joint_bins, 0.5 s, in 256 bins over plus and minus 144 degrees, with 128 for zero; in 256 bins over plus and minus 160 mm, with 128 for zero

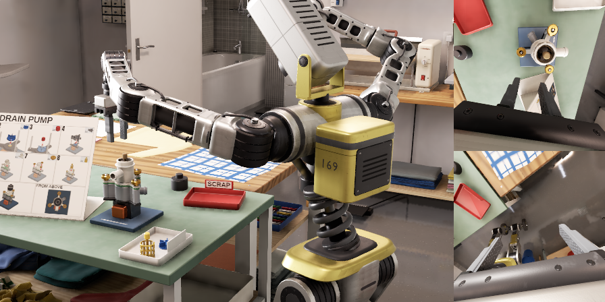R joints 144 63 -111 95 -63 115 -146, 370 -350 359, 0 0 -100, 0 -100 0, 110. L joints 103 26 -91 53 -83 101 -147, 579 223 230, 0 0 -100, -11 99 0, 36. Torso joints 444. Base. Camera -962 1222 704, 71 -65 -27, -68 -74 0

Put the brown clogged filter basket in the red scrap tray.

128 128 128 128 128 128 128 255 128 139 129 147 129 128 136 84 128 128 128 128
